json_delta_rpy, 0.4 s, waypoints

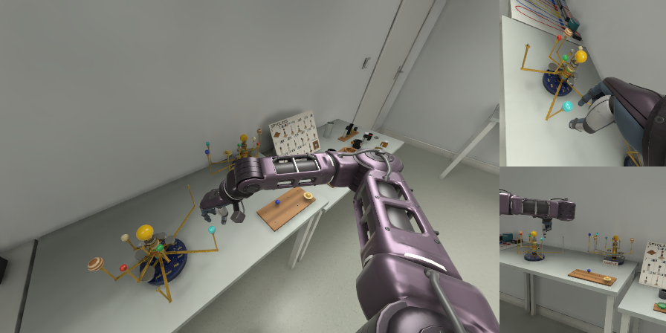R 428 -50 215, 0 -1 -100, 56 83 0, 18, tips 13 17 106, 14 59 107, 6 36 61, -9 34 54, -18 33 49. Base. Camera 131 -34 636, 72 -29 -63, -38 -93 0

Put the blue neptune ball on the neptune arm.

{"arm": {"position": {"x": 59.1, "y": -149.2, "z": -34.7}, "rotation": {"roll": 0.0, "pitch": 0.2, "yaw": -24.7}, "grip": 0.40, "thumb": {"thumb_x": 0.0, "thumb_y": -8.7, "thumb_z": -0.6}, "index": {"index_x": -2.5, "index_y": 11.3, "index_z": -1.7}, "middle": {"middle_x": 0.0, "middle_y": 0.1, "middle_z": 1.7}, "ring": {"ring_x": -0.3, "ring_y": 0.2, "ring_z": 0.9}, "little": {"little_x": -0.4, "little_y": 0.6, "little_z": 1.1}}}
